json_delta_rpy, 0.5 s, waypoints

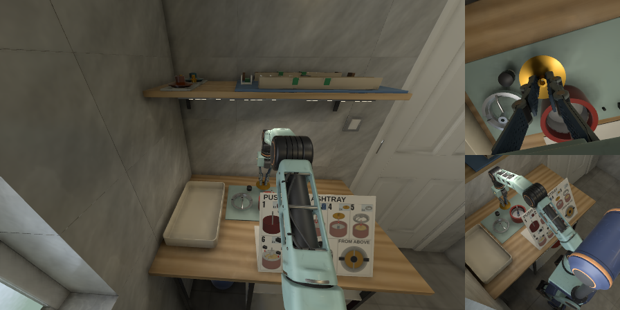R 672 -104 98, 0 0 -100, -15 -99 0, 15. Base. Camera 10 128 687, 85 -7 -52, -8 -100 0

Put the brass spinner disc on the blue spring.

{"arm": {"position": {"x": -69.6, "y": -6.3, "z": 84.6}, "rotation": {"roll": 0.0, "pitch": 0.3, "yaw": 0.0}, "grip": 0.06}, "base": {"forward": -0.1, "left": -0.1, "turn_left": 0.0}}
